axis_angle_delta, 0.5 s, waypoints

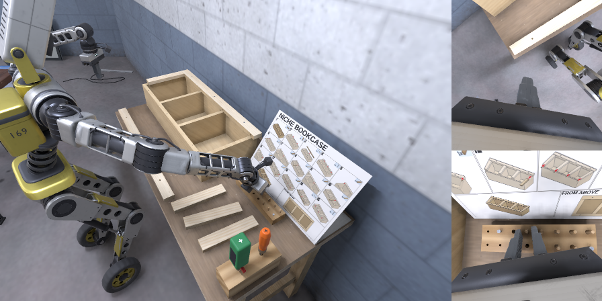R 505 -628 51, 50 0 -87, 0 -100 0, 20. L 331 300 253, -1 0 -100, -82 -57 0, 0. Base. Camera -33 -996 810, 52 54 -66, 72 -69 1

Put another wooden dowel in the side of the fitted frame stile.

right position: 0.0 0.0 -0.3; rotation: -0.51 -0.12 -0.85 0.1; gripper: 0.0
left position: 0.0 0.0 0.0
base: 0.0 0.0 0.0
